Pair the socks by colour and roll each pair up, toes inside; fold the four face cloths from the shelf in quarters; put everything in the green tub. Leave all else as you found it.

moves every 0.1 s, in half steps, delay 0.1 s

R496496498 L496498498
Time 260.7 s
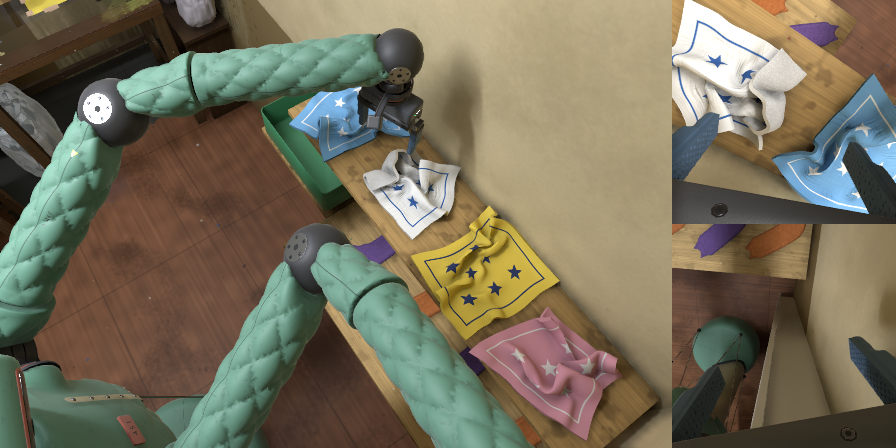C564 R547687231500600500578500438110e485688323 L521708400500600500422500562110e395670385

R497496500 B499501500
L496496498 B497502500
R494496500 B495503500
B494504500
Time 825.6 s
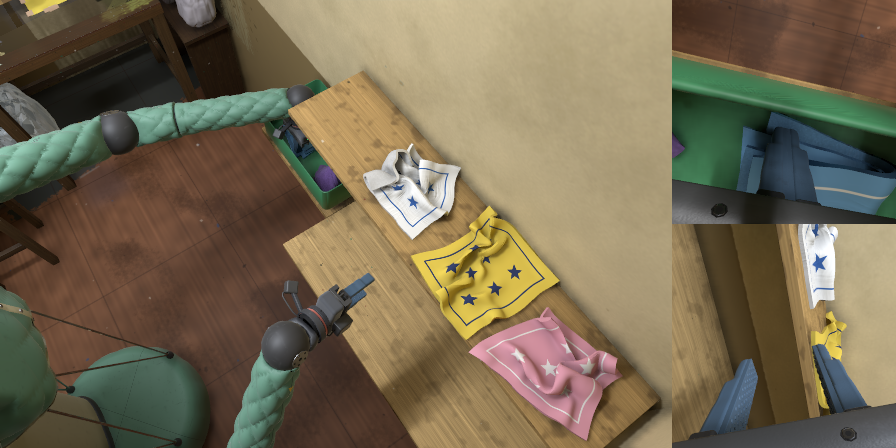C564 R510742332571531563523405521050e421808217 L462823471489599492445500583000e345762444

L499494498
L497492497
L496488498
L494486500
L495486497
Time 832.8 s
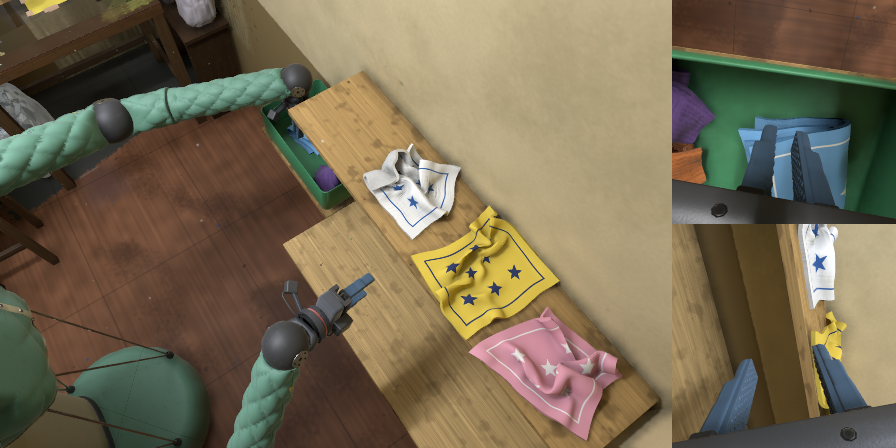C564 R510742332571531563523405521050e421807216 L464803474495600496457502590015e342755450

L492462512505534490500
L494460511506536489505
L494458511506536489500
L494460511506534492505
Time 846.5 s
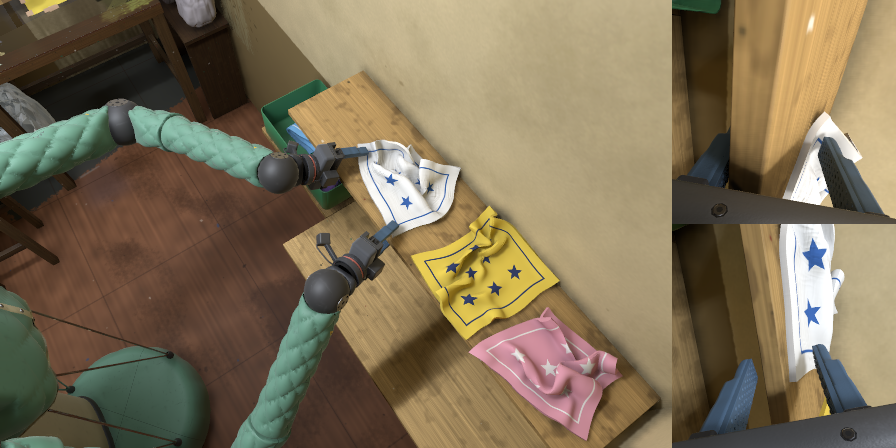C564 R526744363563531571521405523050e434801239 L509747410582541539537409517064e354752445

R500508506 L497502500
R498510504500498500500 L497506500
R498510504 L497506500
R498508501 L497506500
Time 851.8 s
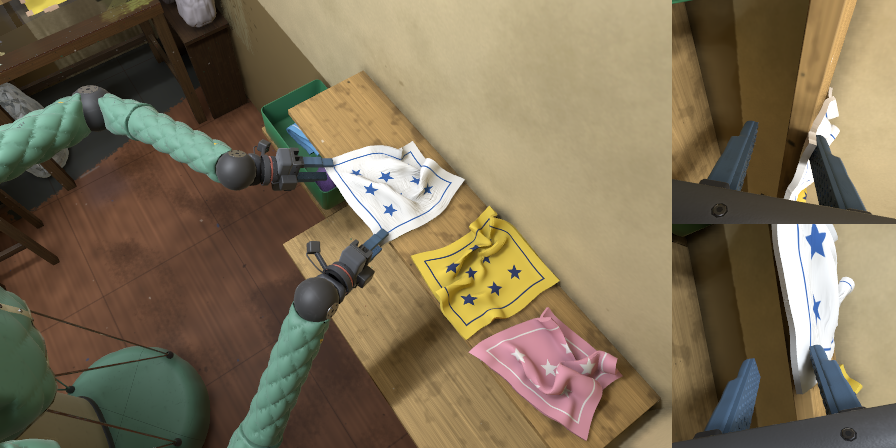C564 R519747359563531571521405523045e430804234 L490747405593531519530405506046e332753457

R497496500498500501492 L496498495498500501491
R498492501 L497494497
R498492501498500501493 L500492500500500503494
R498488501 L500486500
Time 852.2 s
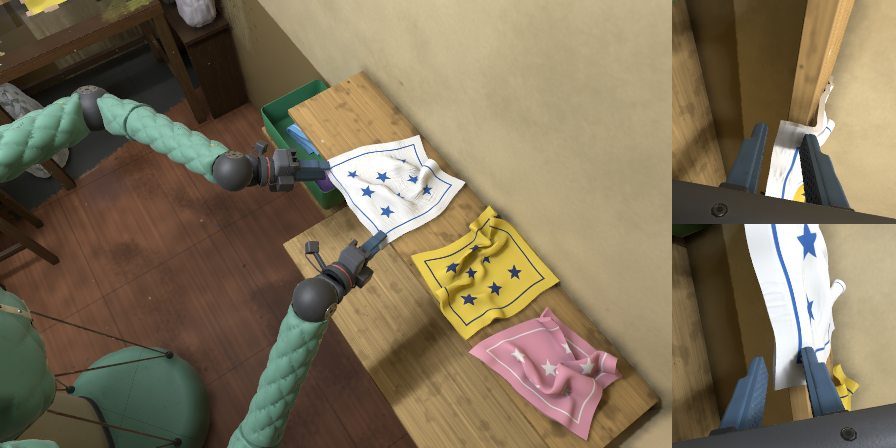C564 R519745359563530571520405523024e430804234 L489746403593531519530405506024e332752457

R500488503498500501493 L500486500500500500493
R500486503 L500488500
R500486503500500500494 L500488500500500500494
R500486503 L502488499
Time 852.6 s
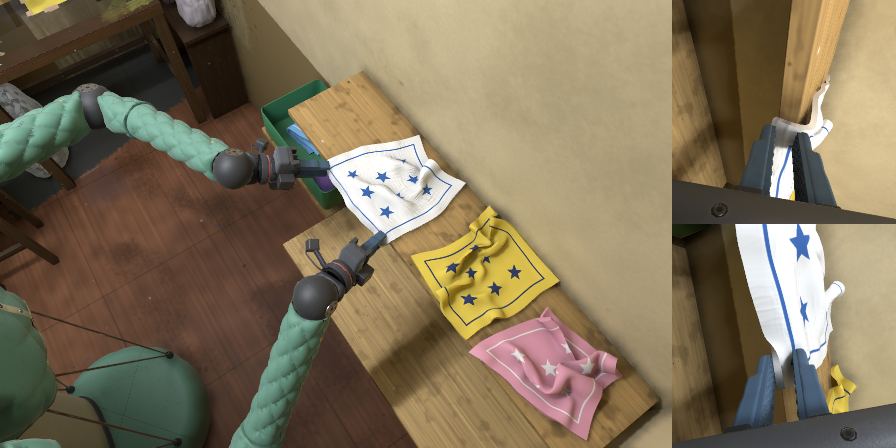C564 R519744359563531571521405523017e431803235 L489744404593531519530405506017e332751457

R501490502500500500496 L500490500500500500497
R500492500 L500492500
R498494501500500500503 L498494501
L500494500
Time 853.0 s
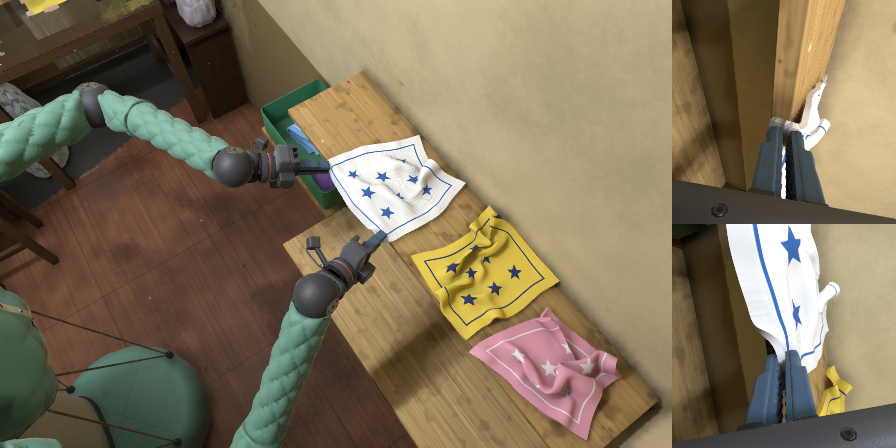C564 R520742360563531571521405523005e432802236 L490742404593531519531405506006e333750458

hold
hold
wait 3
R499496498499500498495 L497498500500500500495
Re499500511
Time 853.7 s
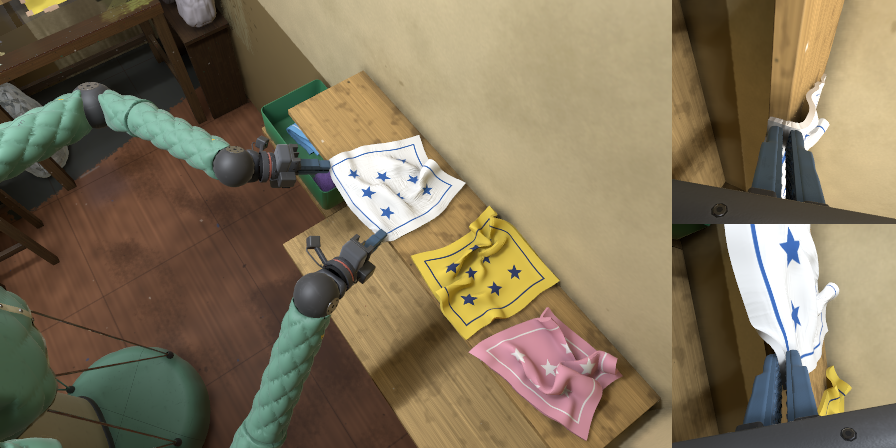C564 R520742360563531571521405523006e433802236 L490742404593531519531405506005e333750458

R497496500500500500500
hold
hold
R497498500
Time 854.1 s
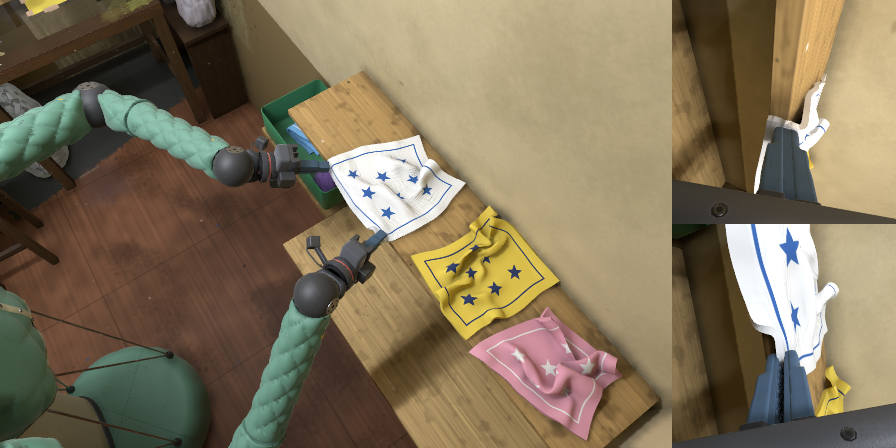C564 R520742360563531571521405523003e432802237 L490742404593531519531405506000e333750458

hold
R497498500
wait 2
L494498500500500500510
L492498499500500500512
L489498499
L487496498500500500510
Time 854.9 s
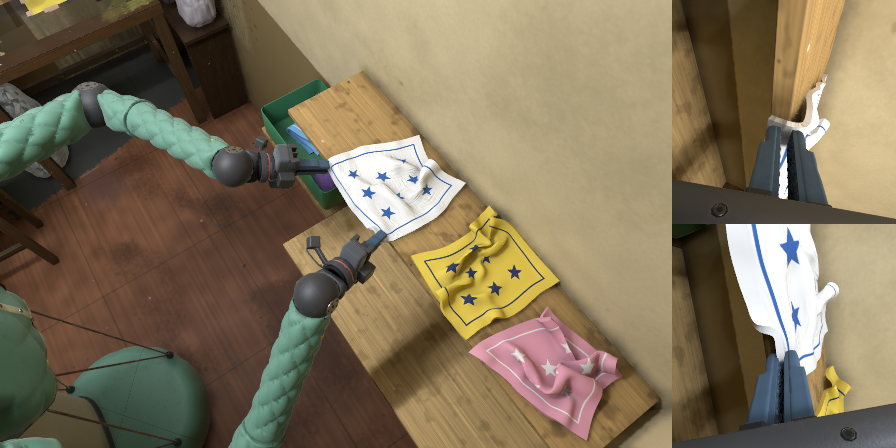C564 R520742360563531571520405523003e432802237 L489742404593532519531405506012e333750458

L492498497
L496500498500500500510
L500502500
L501502502500500500510
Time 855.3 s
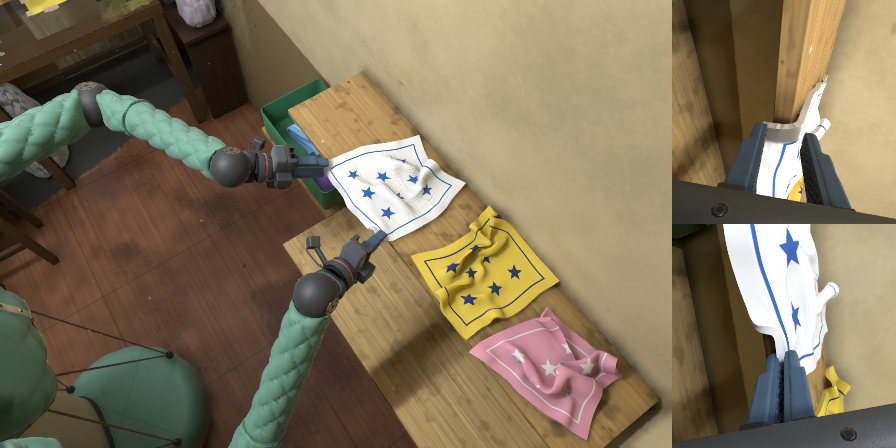C564 R520742360563531571521405523003e432802237 L488742403593532519531405506032e332750458

L501504502
L500504503500500500510
L500504503
L500502503500500500510
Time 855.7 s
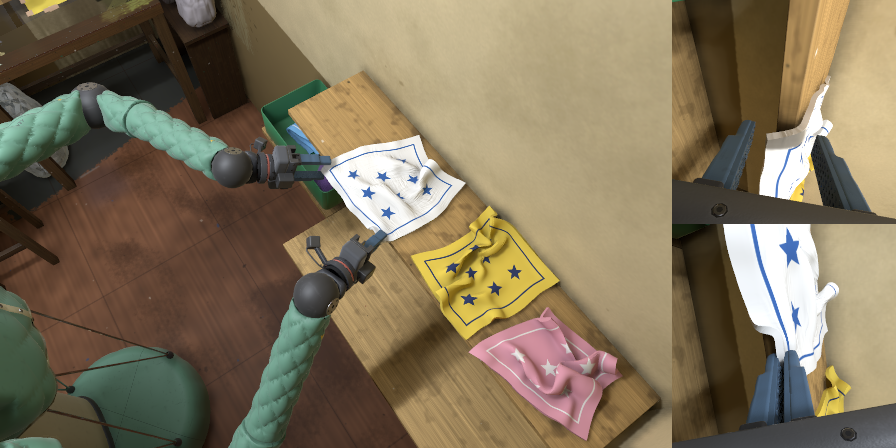C564 R520742360563531571521405523003e432802237 L489744404593532519531405506052e332751458

L501502502
hold
hold
hold
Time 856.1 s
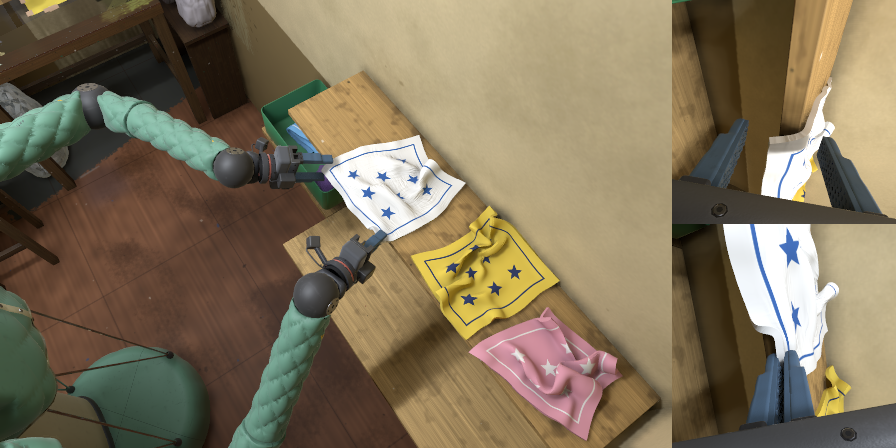C564 R520742360563531571520405523003e432802237 L489745404593532519531405506062e332751458

L500498500
L503498497500500497495
L507496496
L509494495500500500493
L509494495
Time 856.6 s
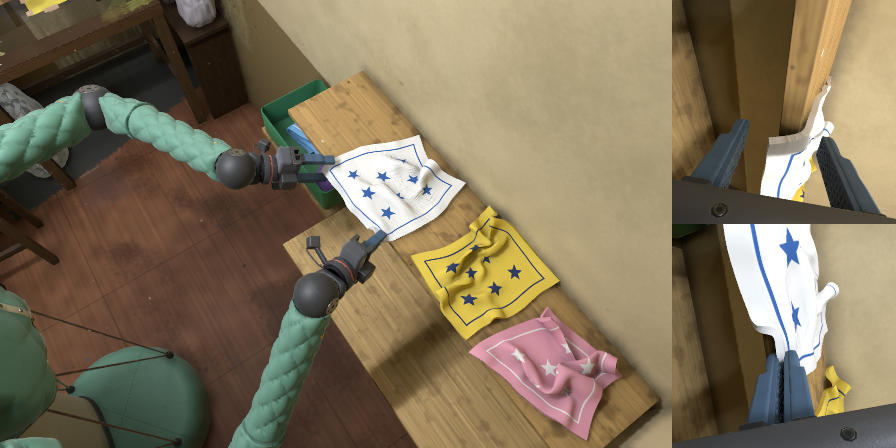C564 R520742360563531571520405523003e432802237 L491745404593531519530405506055e333752457

L505496496500500500494
L502494499
L497492500500500500493
L494490500
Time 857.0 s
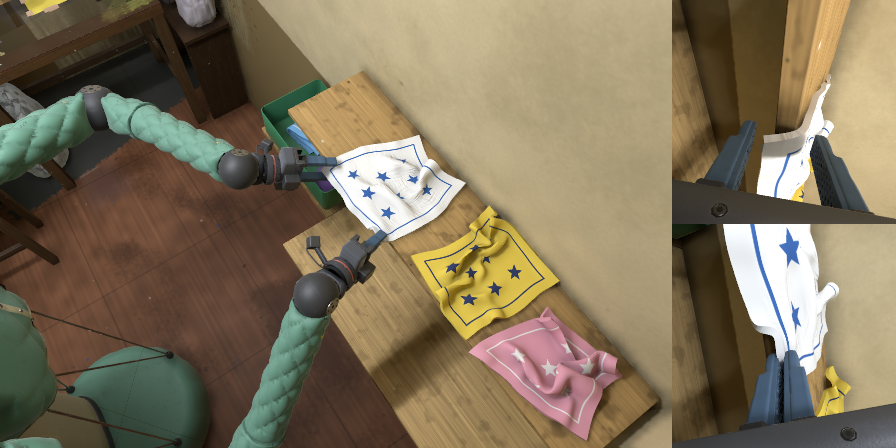C564 R520742360563531571520405523003e432802237 L492744404593531519531405506042e334751456

L494490500500500500494
L494490500
L494492500500500500493
L493492498
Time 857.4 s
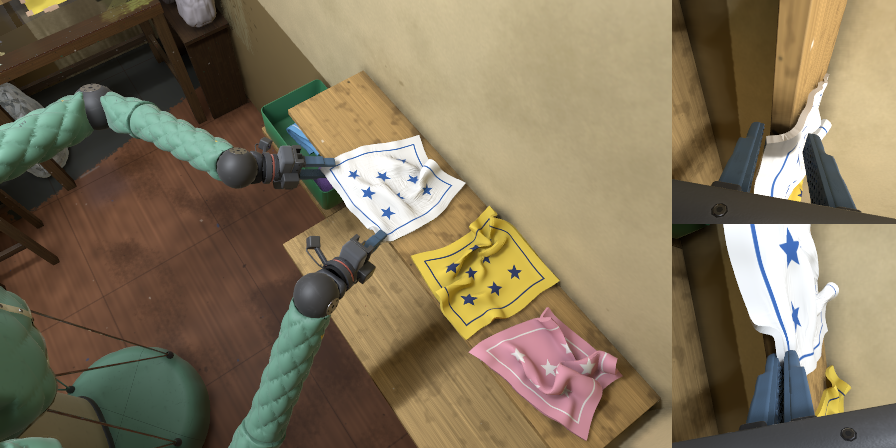C564 R520742360563531571520405523003e432802237 L491743403593531519531405506029e334751457

L493494498500500500493
L493494498
L493494498500500500490
L495494497500500500490
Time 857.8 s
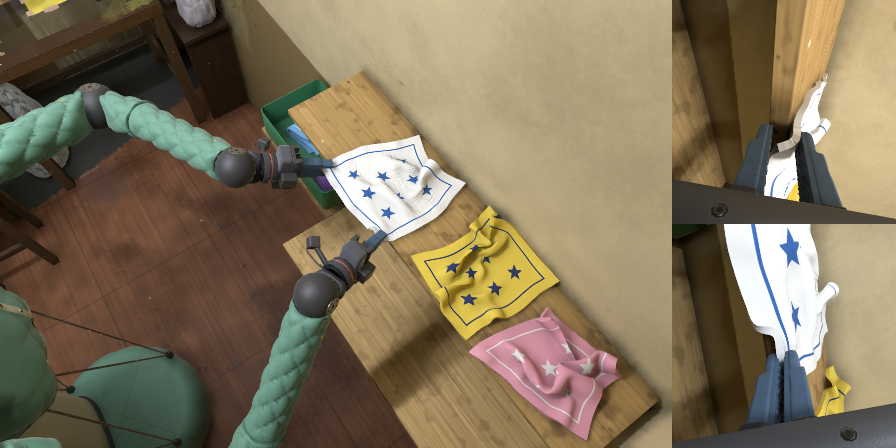C564 R520742360563531571520405523003e432802237 L490742403593532519531405506014e334750457

L496496498
hold
L496496501500500500494
hold
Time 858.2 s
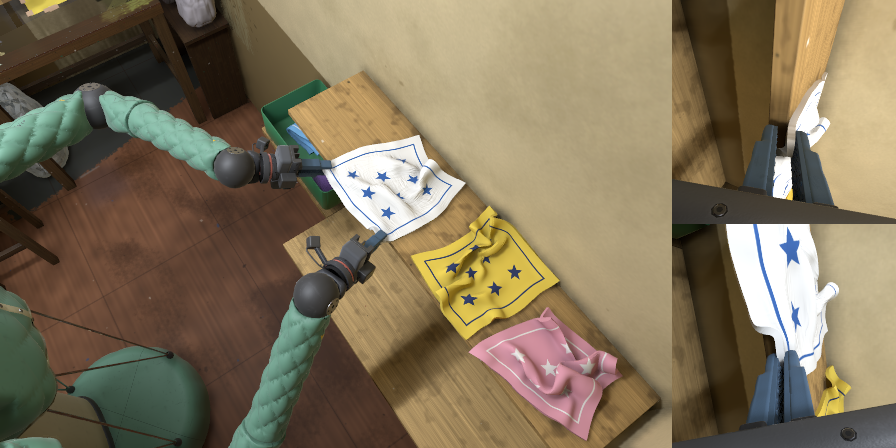C564 R520742360563531571520405523003e432802237 L490742403593532519531405506007e334750457

L496498498500500500503
hold
hold
L497496500
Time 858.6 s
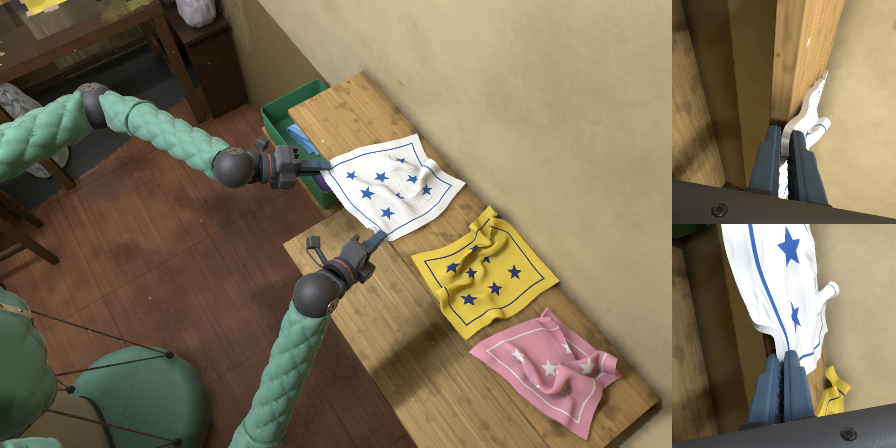C564 R520742360563531571521405523003e432802237 L490742403593532519531405506008e334750457

hold
hold
hold
hold
L497496500500500500495
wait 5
R496494498 L496496498
R492492497 L492492497
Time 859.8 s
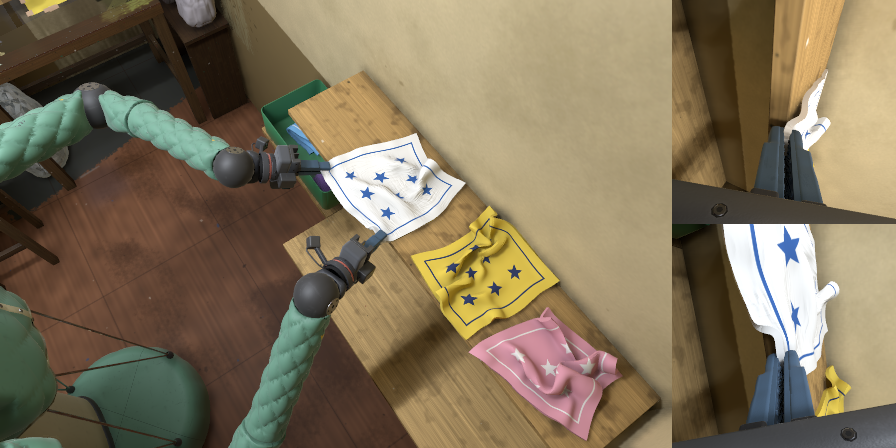C564 R520742360563531571521405523003e432802237 L490742403593532519531405506003e334750457

R486488493500498500500 L488488495
R481484490 L483484493
R477480488500496500500 L478480490502498499500e500494503
R475480490 L477480488e501494502
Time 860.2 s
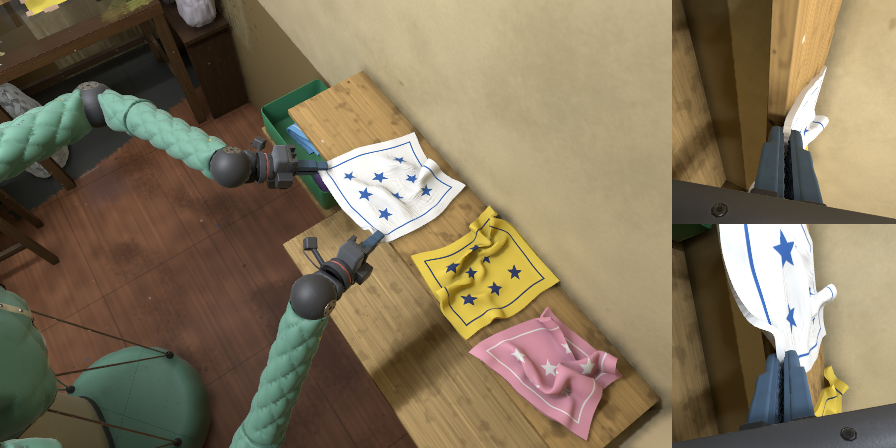C564 R517740359562531572520405523003e432802235 L488740402593532519531405506003e333750458

R474480488500496500500 L477482488499498498500e501496502
R474486488 L477486488e498502501
R473488487499498498500 L474490488500498500500
R468488488499496498500 L468490488
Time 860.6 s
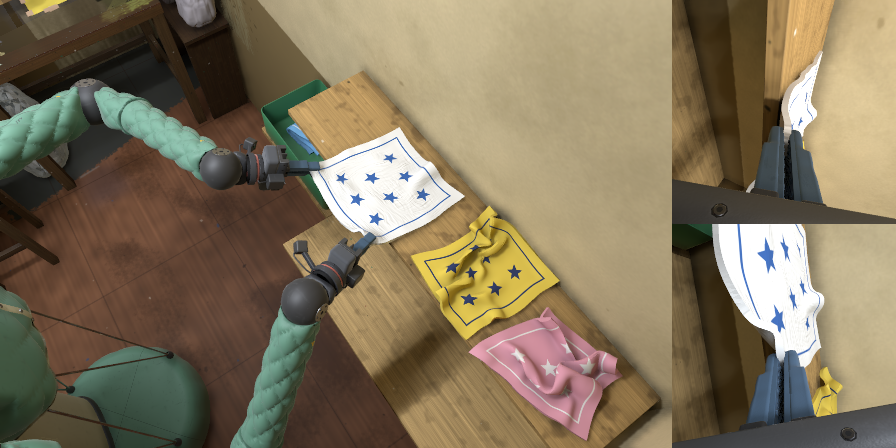C564 R512737356560531573520405524003e432802232 L483737399593531520531405507003e332749459

R463490485 L461490486500498500500
R457490484500496500500e487508491 L456492485500496500500
R453492485e483510493 L453492485
R453492485500498500500e485510489 L453492485500496500500
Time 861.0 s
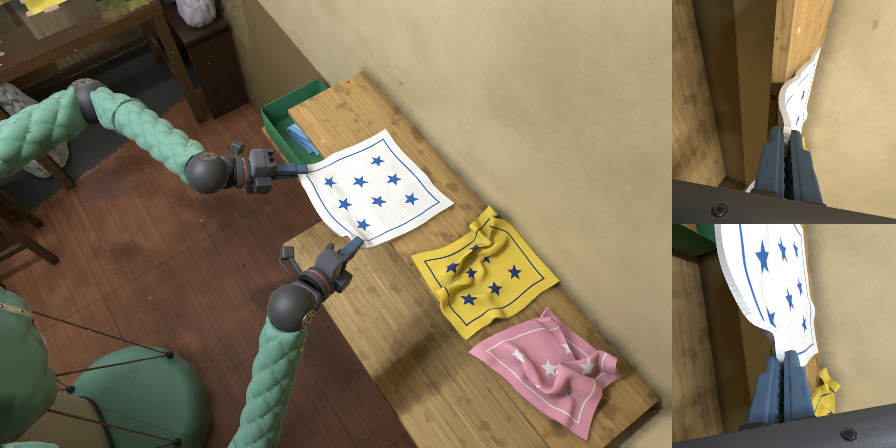C564 R505736353559531574519405525003e431803229 L476736397592532522531405507003e329749460

R453492485500496500500e488508486 L453494485
R456494485e490508488 L454494487500496500500
R460494487500498500500 L458494488
R465494490500498500500 L464496489
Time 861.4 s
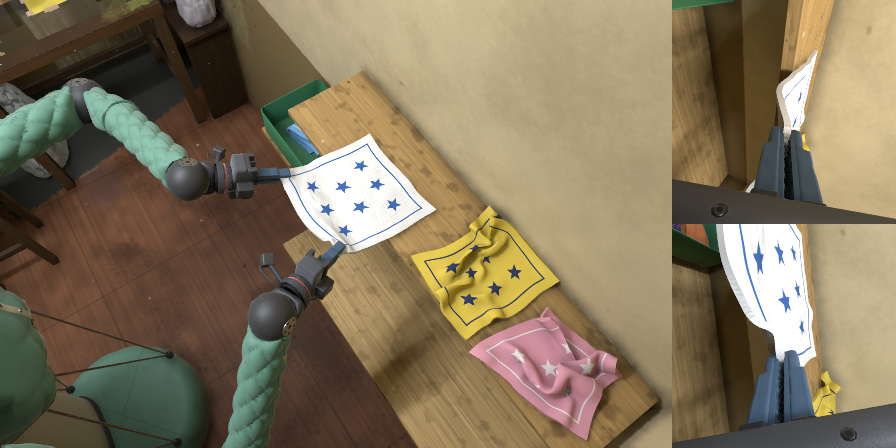C564 R496735350557531576519405525003e428804225 L467735394592532524531405508003e326750461

R474496494 L475496492500498500500
R482496494 L483496493
R492498497 L492496497
hold
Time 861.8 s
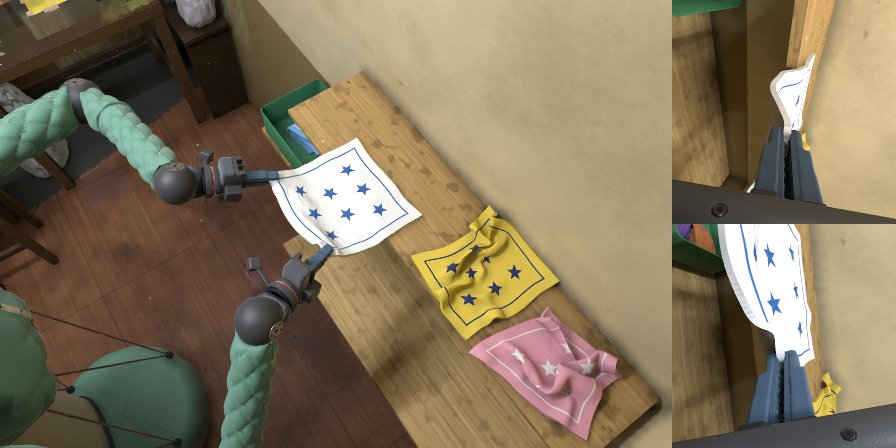C564 R491734348557531576519405525003e426805223 L461734392591532525531405508003e324751461

hold
R497496500
hold
hold
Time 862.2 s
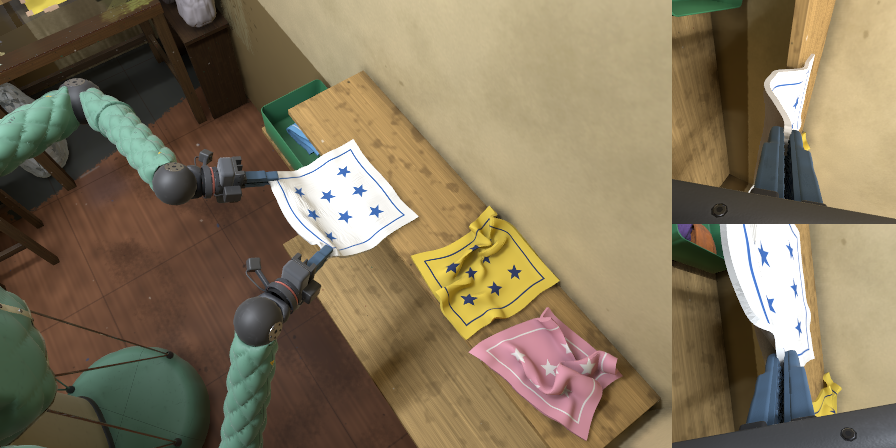C564 R490734348557532576519405525003e426805223 L461734392591532525531405508003e323751461

hold
R496496498
hold
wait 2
R490496498 L489496496
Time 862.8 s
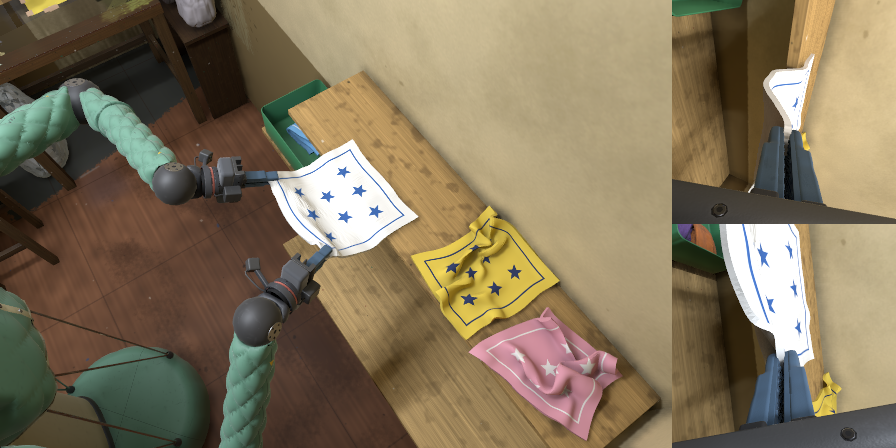C564 R490734348557532576519405525003e426805223 L461734392591532525531405508003e323751461

R481496493 L481494493500498500500
R468494488499502498500 L468494488500496500500
R457492481497504500500e487510503 L460492481498494501500
R450492479498504501500 L452494478498494501500
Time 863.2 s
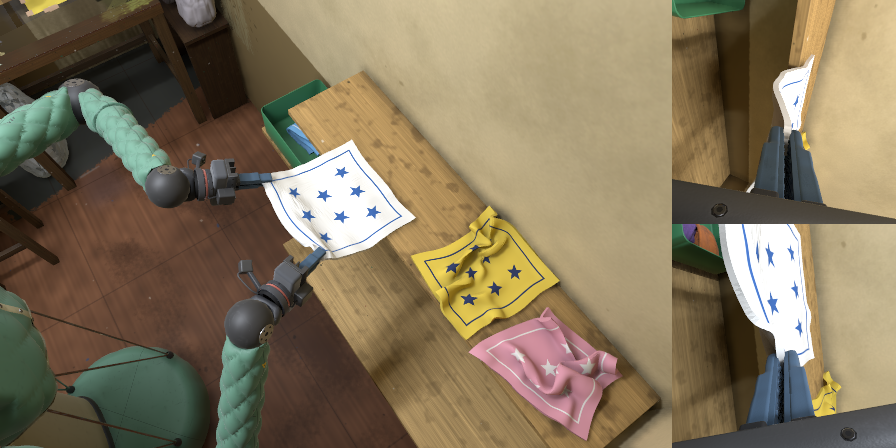C564 R486734346557532575519405526003e425806222 L457734390591532527531405509003e323751461

R448492479498504501500 L449494478500494503500
R452494481497504503500 L450496479500494503500
R456496483497504503500 L455496481498494504500
R460500484497504503500e488510505 L460500481498494504500
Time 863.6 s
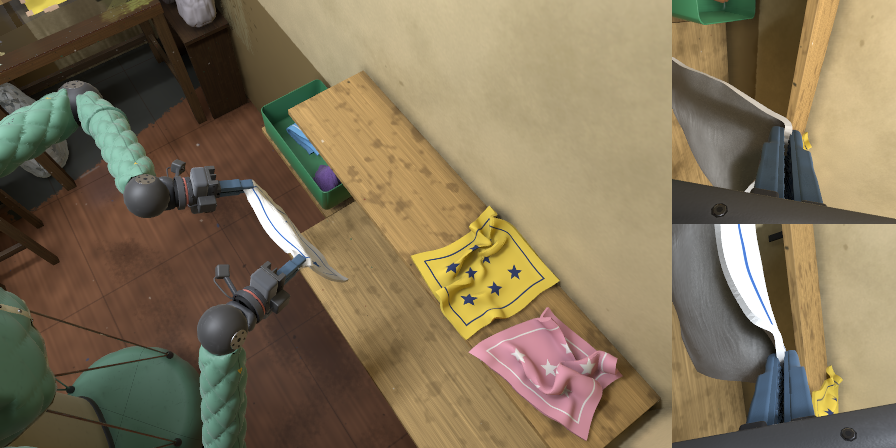C564 R476733342559534573521406526003e422808221 L447733386589534530532406511003e322753461

R462502483497504503500e485512507 L463500482498494504500
R463506482497506503500 L464506483498492504500e504504499
R464510483495506504500 L463508485498492504500e505506496
R466512485495506504500 L466512485498492504500
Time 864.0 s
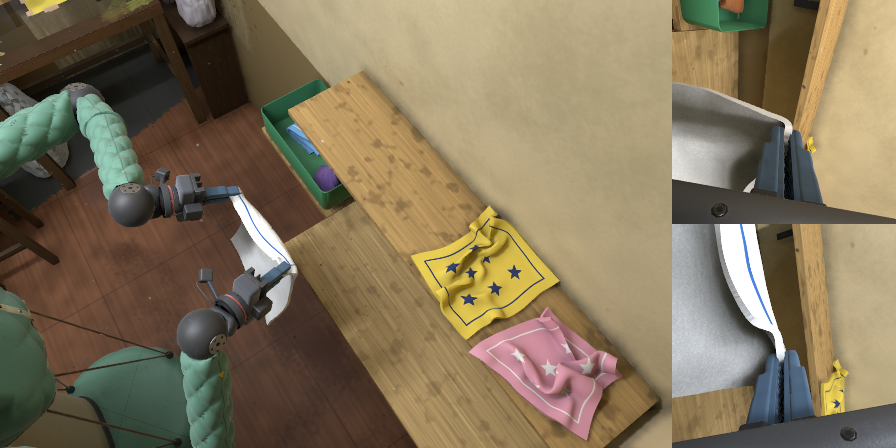C564 R468734338561536570524407527003e419810221 L439735382586537534534407514003e323754460

R470514486495504504500 L470516486498494504500
R477518491494504502500 L478518490498494504500
R483520493494504502500 L483520493497496505500
R490524498 L490524498497496505500
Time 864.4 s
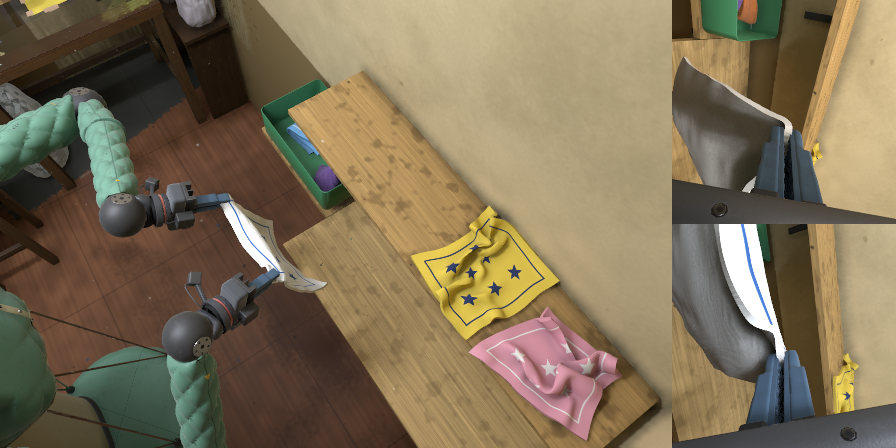C564 R463738336563540567527408530003e416812220 L434738380584540537536408516003e324756459

R494528500497502503500 L494530500498498504500
R497534500497502505500 L497538500498500504500
R497540500497500505500e474510488 L496546501498500504500
R497546500495500504500e470512484 L496552501497500505500
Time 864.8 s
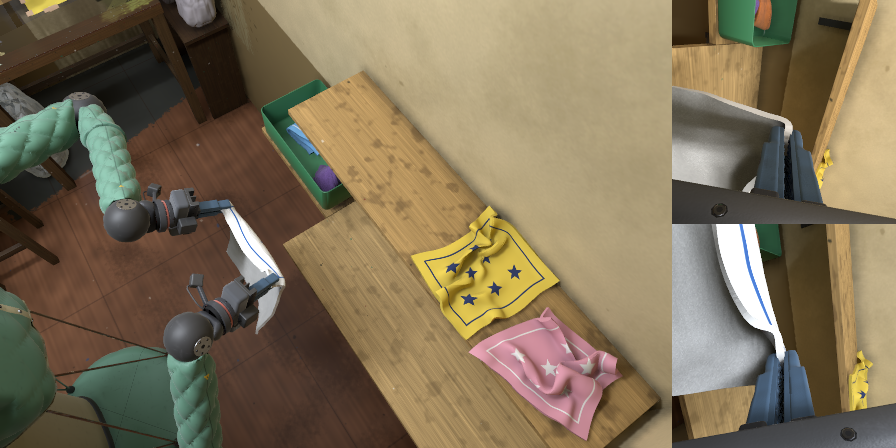C564 R462745336562543565530410531003e412814218 L433746380582543538539410518003e322760458

R497550500495500504500e470512481 L496554501497500505500
R497550500e472510479 L497556500498500504500
R497552500497498503500e470510478 L499556498498500504500
R498552501 L500556500
